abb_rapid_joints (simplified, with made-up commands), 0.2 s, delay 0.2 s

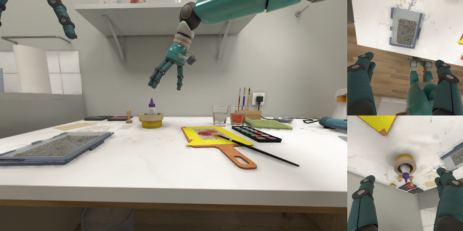R joints 139 56 -89 78 106 -67 -77, 666 -56 937, 32 30 -90, -64 77 2, 126, tips 0 -75 146, 12 74 146, -12 74 147. L joints 154 81 -89 101 -60 105 -36, 470 237 1023, 0 0 -100, 0 -100 0, 126, tips 0 75 145, 12 -74 147, -12 -74 147. Torso joints 303. Camera 178 -13 885, 98 -14 -14, -14 -99 0
T_ROB_R: MoveAbsJ [138.8,55.7,-89.3,78.2,106.3,-66.9,-77.3], v10, fine, tool0;
T_ROB_R: g_MoveTo 126.1;
T_ROB_R: Set_thumb [0.0,-75.3,145.7];
T_ROB_R: Set_index [11.5,74.0,146.3];
T_ROB_R: Set_middle [-11.5,74.1,146.7];
T_ROB_L: MoveAbsJ [153.8,81.3,-89.0,100.6,-59.5,104.8,-35.9], v10, fine, tool0;
T_ROB_L: g_MoveTo 126.1;
T_ROB_L: Set_thumb [0.0,75.1,145.4];
T_ROB_L: Set_index [11.5,-74.0,146.6];
T_ROB_L: Set_middle [-11.5,-74.0,146.6];
Set_torso [303.5];

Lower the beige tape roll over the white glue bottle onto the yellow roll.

Stop;
